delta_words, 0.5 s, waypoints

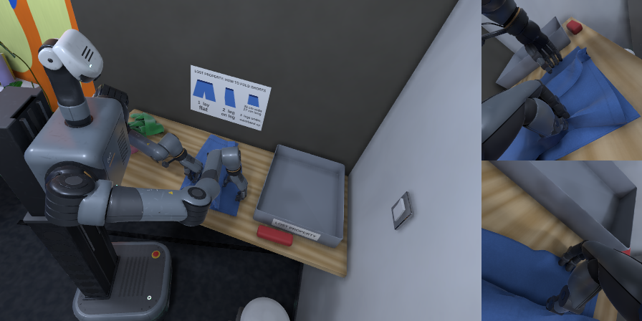R 86 922 769, -36 92 12, 88 38 -28, 63, tips 17 7 124, 27 86 124, 6 86 125, -16 86 121. L -100 928 814, 0 100 2, -100 0 9, 0, tips 14 -39 124, 24 -52 125, 6 -54 126, -13 -48 121. Base. Camera 954, 9 69 72, 99 -14 0

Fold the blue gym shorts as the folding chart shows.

R right 0 tipaway 0 open 1t500500500i500500500m500500500r500500500 L left 5 down 2 away 2 tipaway 0 open 51t503526500i502472499m500475499r498470501 B500500500
